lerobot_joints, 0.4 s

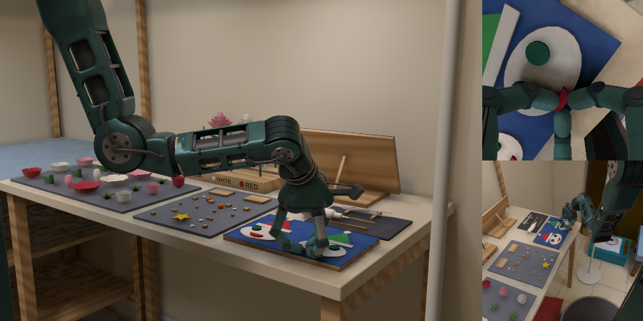R joints 45 11 88 37 -76 120, 420 -236 13, 6 1 -100, -97 -23 -6, 12, tips 0 -14 136, 13 7 136, -12 7 136. Torso joints 726. Base. Camera -219 -875 387, 59 78 -21, 79 -61 -2
{"j1.pos": 44.7, "j2.pos": 10.9, "j3.pos": 88.2, "j4.pos": 36.9, "j5.pos": -75.9, "j6.pos": 120.1, "grip.pos": 8, "thumb_x.pos": 0.0, "thumb_y.pos": -13.6, "thumb_z.pos": 135.7, "index_x.pos": 12.9, "index_y.pos": 7.4, "index_z.pos": 136.3, "middle_x.pos": -12.1, "middle_y.pos": 7.0, "middle_z.pos": 136.3, "t1.pos": 726.5, "forward.pos": 0.0, "left.pos": 0.0, "turn_left.pos": 0.0}

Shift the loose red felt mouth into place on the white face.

{"j1.pos": 44.7, "j2.pos": 10.9, "j3.pos": 89.0, "j4.pos": 36.8, "j5.pos": -76.6, "j6.pos": 120.6, "grip.pos": 0, "thumb_x.pos": 0.0, "thumb_y.pos": -11.6, "thumb_z.pos": 134.7, "index_x.pos": 8.9, "index_y.pos": 5.4, "index_z.pos": 133.3, "middle_x.pos": -8.9, "middle_y.pos": 4.9, "middle_z.pos": 134.1, "t1.pos": 726.5, "forward.pos": 0.0, "left.pos": 0.0, "turn_left.pos": 0.0}
